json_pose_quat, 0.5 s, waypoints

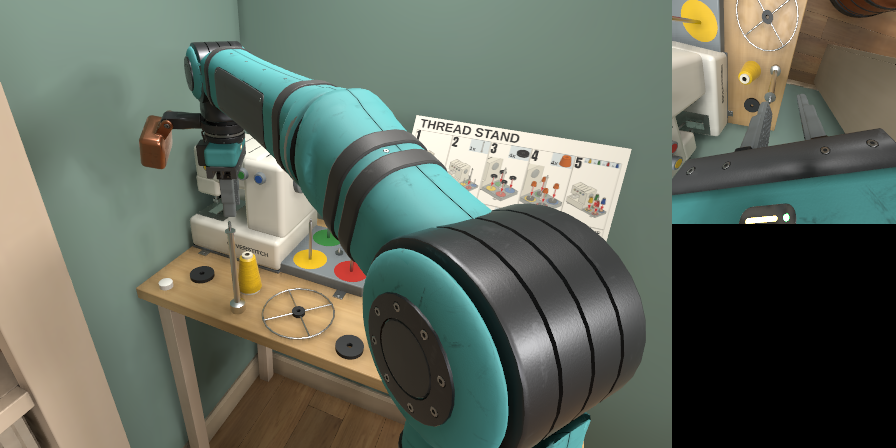R 580 -404 273, -1 0 -100, -44 90 1, 33. Base. Camera 164 133 632, 32 -80 -51, -92 -39 4
{"arm": {"position": [0.580, -0.404, 0.273], "rotation": [0.002, 0.227, -0.974, -0.003], "gripper": 0.033}, "base": [0.000, 0.000, 0.000]}

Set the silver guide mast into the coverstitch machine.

{"arm": {"position": [0.605, -0.423, 0.244], "rotation": [-0.001, 0.274, -0.962, -0.001]}}
